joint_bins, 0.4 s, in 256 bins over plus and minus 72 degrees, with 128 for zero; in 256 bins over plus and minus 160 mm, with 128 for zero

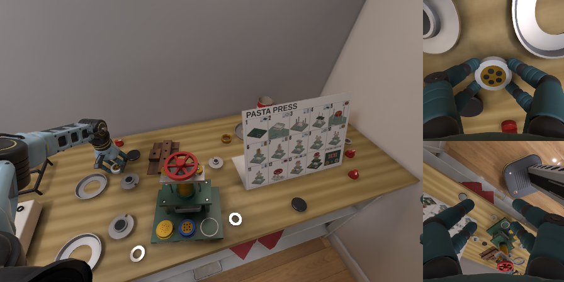R joints 113 70 -72 130 -56 114 90, 300 -238 425, 0 -1 -100, -93 36 0, 50, tips 19 -33 131, 19 33 131, -19 32 131, -19 -33 131. L joints 65 63 -97 52 -81 60 97, 463 551 20, 0 0 -100, -32 95 0, 33, tips 19 25 130, 19 -25 130, -19 -26 131, -19 25 131. Torso joints 791. Base. Head 17 46. Camera 131 25 667, 66 20 -72, 29 -96 0

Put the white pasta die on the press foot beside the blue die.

128 128 128 128 128 128 128 114 128 128 128 128 128 128 128 128 128 128 128 128 142 142 131 148 120 143 136 42 128 128 128 128 127 129 128 127 128 128 128 128 128 128 128 128 128 128
